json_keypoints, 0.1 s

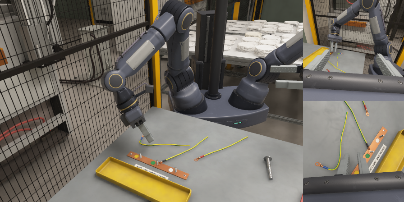R 423 -362 61, 21 45 -87, 96 10 28, 18. L 416 39 251, -37 -93 -7, -93 37 -1, 110. Camera 1031 -369 543, -87 3 -49, 6 100 -5
{"right": {"points": [398.1, -416.3, 165.6, 404.4, -364.1, 56.0, 441.1, -360.4, 66.6]}, "left": {"points": [459.7, 150.3, 259.5, 355.2, 63.0, 250.5, 476.0, 15.0, 251.9]}}

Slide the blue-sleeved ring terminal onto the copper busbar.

{"right": {"points": [403.3, -422.0, 165.8, 399.4, -371.9, 55.2, 435.2, -361.9, 65.1]}, "left": {"points": [459.8, 150.2, 259.7, 355.3, 62.9, 250.6, 476.1, 14.9, 252.0]}}
